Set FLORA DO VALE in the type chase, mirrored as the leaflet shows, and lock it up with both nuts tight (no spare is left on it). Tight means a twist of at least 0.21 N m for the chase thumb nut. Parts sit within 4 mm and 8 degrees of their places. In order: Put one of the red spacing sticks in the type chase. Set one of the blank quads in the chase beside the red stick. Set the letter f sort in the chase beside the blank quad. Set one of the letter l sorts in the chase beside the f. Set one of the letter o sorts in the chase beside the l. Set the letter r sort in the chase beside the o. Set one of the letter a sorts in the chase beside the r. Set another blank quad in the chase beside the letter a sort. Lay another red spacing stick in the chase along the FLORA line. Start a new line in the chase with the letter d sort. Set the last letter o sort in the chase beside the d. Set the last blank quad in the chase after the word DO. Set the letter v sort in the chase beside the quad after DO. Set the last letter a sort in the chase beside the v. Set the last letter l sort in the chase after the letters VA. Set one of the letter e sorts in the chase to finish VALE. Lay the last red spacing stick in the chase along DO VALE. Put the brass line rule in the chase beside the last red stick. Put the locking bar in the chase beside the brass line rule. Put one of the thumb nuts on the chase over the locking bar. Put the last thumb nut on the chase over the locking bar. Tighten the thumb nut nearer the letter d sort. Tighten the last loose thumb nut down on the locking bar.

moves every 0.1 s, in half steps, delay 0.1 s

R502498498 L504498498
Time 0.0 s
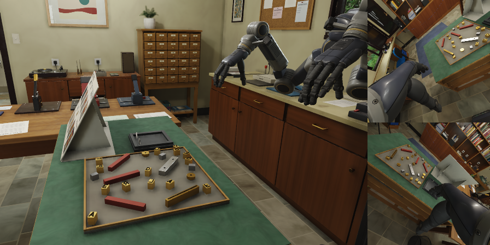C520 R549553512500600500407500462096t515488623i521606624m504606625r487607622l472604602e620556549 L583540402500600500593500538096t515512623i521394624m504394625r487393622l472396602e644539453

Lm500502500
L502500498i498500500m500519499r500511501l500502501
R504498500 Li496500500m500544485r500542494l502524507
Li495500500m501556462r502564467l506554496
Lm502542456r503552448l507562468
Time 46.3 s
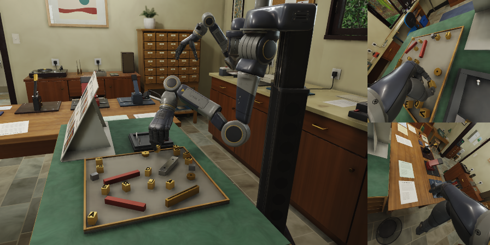C520 R506539636500600500405500530096t515488623i521606624m504606625r487607622l472604602e579543655 L476605475500600500537500593007t515469624i515437625m506456569r490460561l479460555e548589466

L502464500502502500500e500508555
L504470517502514498500m500500497r500499497l500500498e502506544
L501476539505532497500
L497484567510556494500
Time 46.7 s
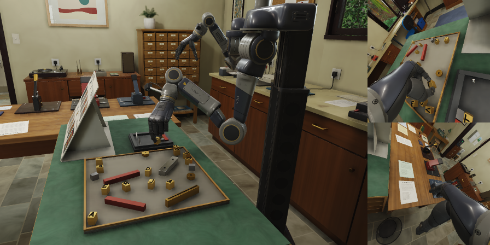C520 R506539636500600500405500530096t515488623i521606624m504606625r487607622l472604602e579543655 L476598479501600501544498590007t515469624i515437625m507456565r490459558l478459553e547590474

L493494595513578489500m500499498r500499499l500499499
L493508605513584487500
L494522599511580486500
L498520573508558490500
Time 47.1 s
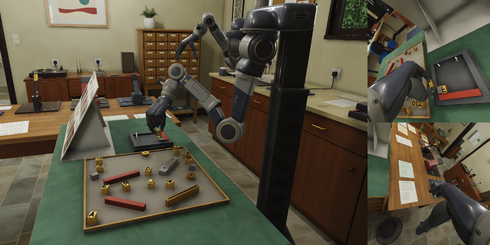C520 R506539636500600500405500530096t515488623i521606624m504606625r487607622l472604602e579543655 L475598499512599506585486552007t515469624i515437625m507455563r490458557l478458551e545589475

L499508541505532495500
L500500516502514498500
hold
hold
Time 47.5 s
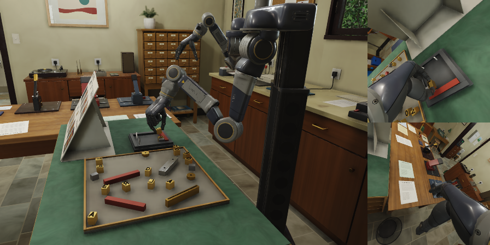C520 R506539636500600500405500530096t515488623i521606624m504606625r487607622l472604602e579543655 L475600508518598505593481531007t515469624i515437625m507455563r490458556l478458551e543589475

L503510497504496501500
L501518496506492499500
L501518496506492499500
L503514497504494501500
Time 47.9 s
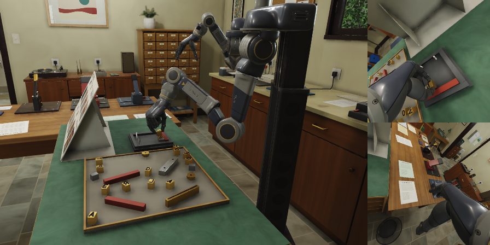C520 R506539636500600500405500530096t515488623i521606624m504606625r487607622l472604602e579543655 L475603508518598509592480534007t515469624i515437625m507455563r490458556l478458551e545589475

L503508495
L504504493502498500500
L503510495
L503516497
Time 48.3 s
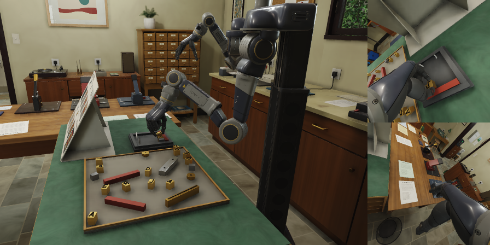C520 R506539636500600500405500530096t515488623i521606624m504606625r487607622l472604602e579543655 L475605507517598511591480535007t515469624i515437625m507455563r490458556l478458551e547590475

L502512498
L502506498
hold
hold
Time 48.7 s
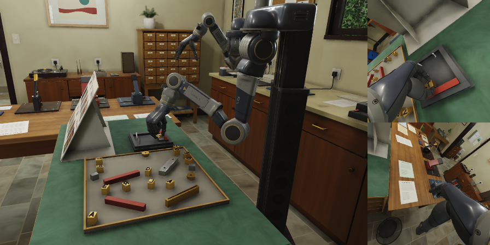C520 R506539636500600500405500530096t515488623i521606624m504606625r487607622l472604602e579543655 L475608507517598511591480535007t515469624i515437625m507455563r490458556l478458551e549590475

L503500497t501491498i502510497r500499499
L503500495t500497499i500503499r500499500
Lt500501500i500499500r500501500
Lt500502500i500498500r500501500
L502498498t500503500i500497500
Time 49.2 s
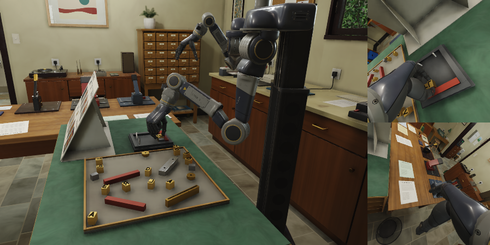C520 R506539636500600500405500530096t515488623i521606624m504606625r487607622l472604602e579543655 L475608507517598511591480535010t515470624i515436625m507455563r490458556l478458551e550590475

L500496500t500503500i500497500
L500488500
L502476498t500501500
L506458493500500502500m500500502r500500502l500501501
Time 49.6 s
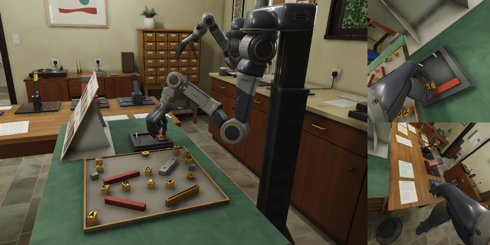C520 R506539636500600500405500530096t515488623i521606624m504606625r487607622l472604602e579543655 L475606507517598511591480536014t515473624i515432625m507455563r490458556l478458551e549590475

L512448484497502503500t500502500i500499500m500501506r500501504l500500503
L529462455496502507500l500501504
L548482425493502511500m500500506r500501506l500501502
L565494402491504514500m500500505l501502504
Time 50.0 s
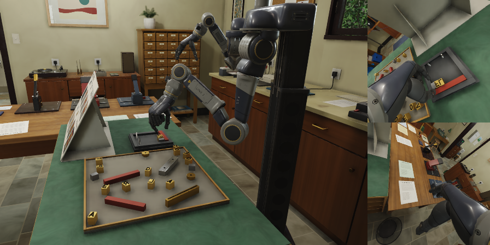C520 R506539636500600500405500530096t515488623i521606624m504606625r487607622l472604602e579543655 L479597500513599508592485535016t515475624i515431625m507456568r490459560l478459555e549590475

L571502393490504516500m500500505r500500504l501501504
L563520403491504514500
L548534425493504513500r500500502
L529532455494502507500l500500501
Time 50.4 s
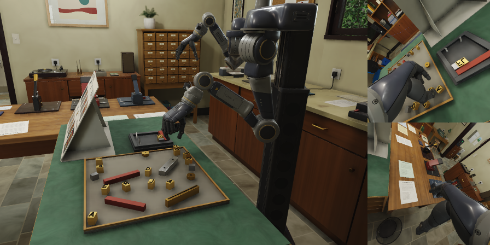C520 R506539636500600500405500530096t515488623i521606624m504606625r487607622l472604602e579543655 L493600479502600502595497533016t515475624i515431625m507456574r490459565l479461559e579590484

L513522480
L504512493
hold
hold
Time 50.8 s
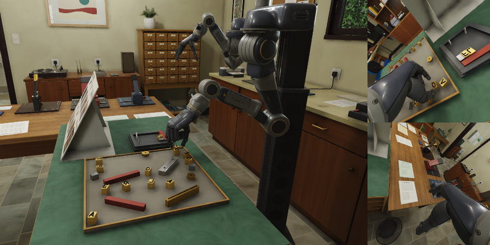C520 R506539636500600500405500530096t515488623i521606624m504606625r487607622l472604602e578543655 L495604475500600500595500532016t515475624i515431625m507456574r490460566l478461559e590586490

hold
L500506500
L500514500
L500520500502498502500
L500524498
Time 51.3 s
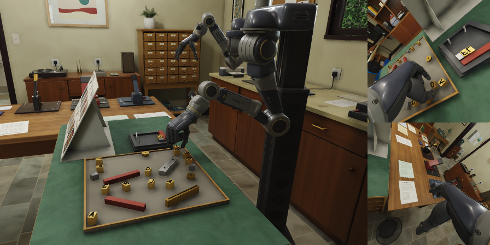C520 R506539636500600500405500530096t515488623i521606624m504606625r487607622l472604602e578543655 L495606475500600500595500532016t515475624i515431625m507456574r490460566l478461559e590586491

L502518498
hold
L500502498
hold
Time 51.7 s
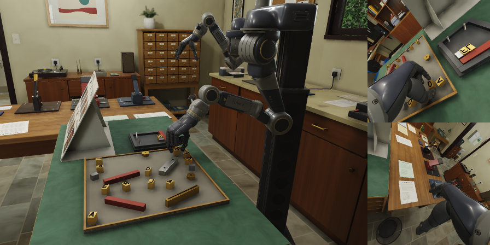C520 R506539636500600500405500530096t515488623i521606624m504606625r487607622l472604602e578543655 L495609475499600500594500533016t515475624i515431625m507456574r490460566l478461559e593585492

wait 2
Lt500497500i500504500
hold
Lt500497501i500504500
Lt500497501i500504500
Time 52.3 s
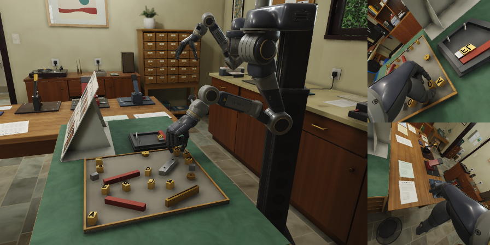C520 R506539636500600500405500530096t515488623i521606624m504606625r487607622l472604602e578543655 L495609475499600500594500533013t515473624i516434625m507456574r490460566l478461559e593585492

Lt500497500i500504500
Lt500495500i500505500
Lt500498499i500502499
Lt500493498i501506498m500500499r500500499
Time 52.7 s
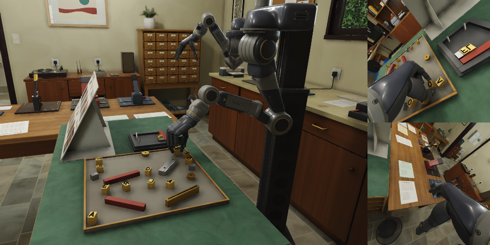C520 R506539636500600500405500530096t515488623i521606624m504606625r487607622l472604602e578543655 L495609475499600500594500533009t515471625i515436626m507456574r490460566l478461559e593585492

L502500498t501488496i502512496m500500497r500500497l501500497
Lt501485496i502514496
L502494498m500500497r500500497
L502484498m500500497r500500497l501500498
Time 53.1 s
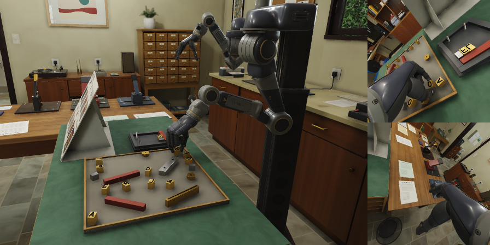C520 R506539636500600500405500530096t515488623i521606624m504606625r487607622l472604602e578543655 L495609475500600500594500533007t515469624i516438625m507456571r490460563l479461557e593585492

L500468498m500500497l500500498
L500448500t501487496m500500497r500500497l500500498
L493446513501500496500m500500497r500500497l500500498
L480462536501500494500
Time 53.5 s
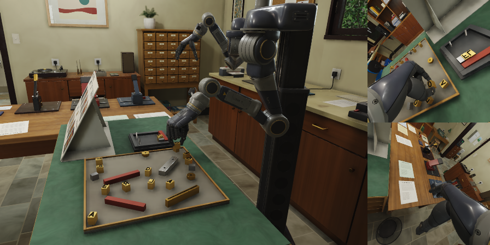C520 R506539636500600500405500530096t515488623i521606624m504606625r487607622l472604602e578543655 L495601476500600500594500533007t515469624i515437625m507456568r491460560l479461554e589586490

L461480565504500491500m500500497r499499497l500499498
L444492592505502487500
L435504606505502485500
L435514608506502483500i502514495m500499498r500499499l500499499
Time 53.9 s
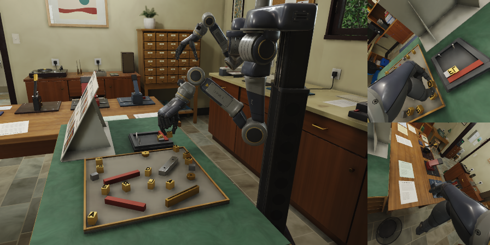C520 R506539636500600500405500530096t515488623i521606624m504606625r487607622l472604602e578543655 L485597492508600503594492532007t515469624i515437625m507456564r490459557l479460552e568592479

L444516594505502487500
L462512567506502491500
L479506538505500495500r500498499l500499499e455488498
L493502515
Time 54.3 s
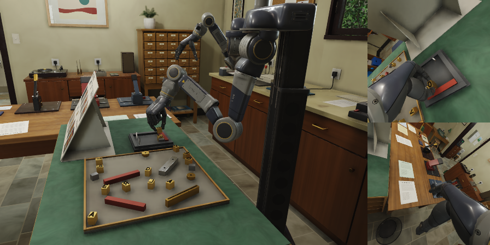C520 R506539636500600500405500530096t515488623i521606624m504606625r487607622l472604602e579543655 L474600511517598505593482531008t515470624i515438625m507455563r490458556l478459551e543589475

hold
hold
hold
L500508498502502500500
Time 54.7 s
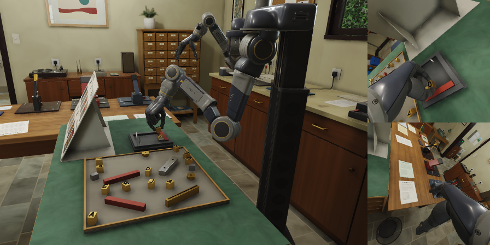C520 R506539636500600500405500530096t515488623i521606624m504606625r487607622l472604602e579543655 L474601512517598506593482531008t515470624i515438625m507455563r490457556l478458551e540588475

L500518498502504500500
L500518498502504500500
L501512496
L501506494
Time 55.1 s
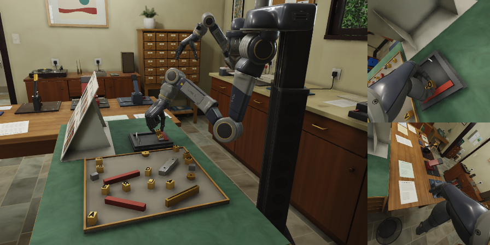C520 R506539636500600500405500530096t515488623i521606624m504606625r487607622l472604602e579543655 L474604512518598507594481529008t515470624i515438625m507455563r490457556l478458551e543589474

L504504493
L503510495
L503516497
L504512499
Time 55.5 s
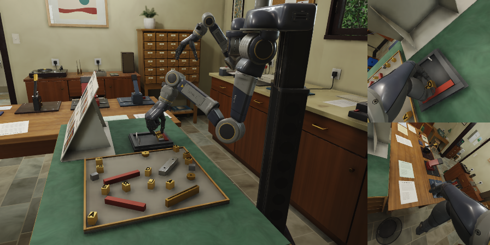C520 R506539636500600500405500530096t515488623i521606624m504606625r487607622l472604602e579543655 L474606511517598507594481529008t516470624i515438625m507455563r490457556l478458551e545589474

L502504498
hold
hold
L503500497t500493498i501507498
Lt500499500i500500501
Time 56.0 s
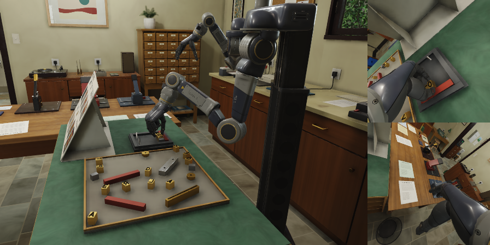C520 R506539636500600500405500530096t515488623i521606624m504606625r487607622l472604602e579543655 L474607511517598507594481529008t516470624i515438625m507455563r490457556l478458551e546589475

Lt500502500i500499500
Lt500503500i500498500
Lt500504500i500497499
L500496498t500504500i500496500
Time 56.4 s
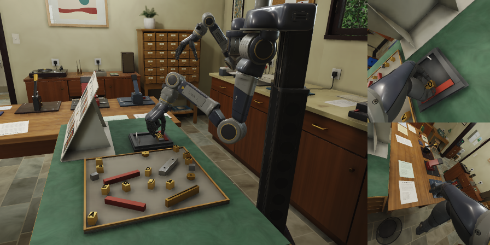C520 R506539636500600500405500530096t515488623i521606624m504606625r487607622l472604602e579543655 L474607511518598507594481529011t516472624i515436625m507455563r490457556l478458551e546590475

L500488500i500497500
L500476498500502500500
L500458492500504500500m500501503r500502502l500501502
L499448479500506500500t499500500i500499500m500501506r500501504l500501503
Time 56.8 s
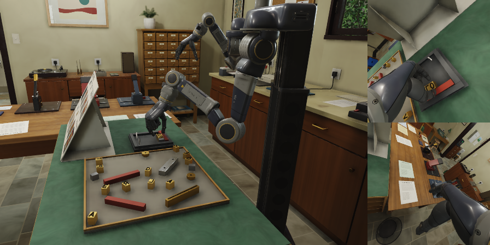C520 R506539636500600500405500530096t515488623i521606624m504606625r487607622l472604602e579543655 L474605511518598507594481528016t516475624i515432625m507455563r490457556l478458551e544589474

L495462448500516502500r500502507l501502506
L489482413499528504500m499500506l501501503
L484494388499536506500m499500502r500500504
L484498371500540508500m500500502r500500502l500500502
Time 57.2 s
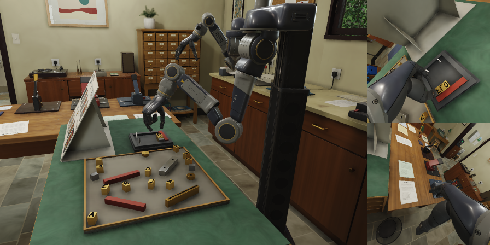C520 R506539636500600500405500530096t515488623i521606624m504606625r487607622l472604602e579543655 L472597500517598504597483516017t515476624i515431625m507456569r490459562l478460556e544589472

L483500365500542508500m500500502r500500502
L481500365500544508500
L481498367500544508500m500500502r500500502l500500502e488488454
L481498367500544508500m500500502r500501501
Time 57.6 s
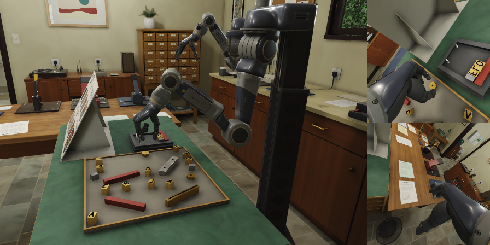C520 R506539636500600500405500530096t515488623i521606624m504606625r487607622l472604602e579543655 L468597471512599500598488485017t515476624i515431625m506456572r490459564l478460557e548589467

L483500365500544508500m500500502r500501501
L483500365502544509500l501501501
L483500365502544509500
L482504369502542509500
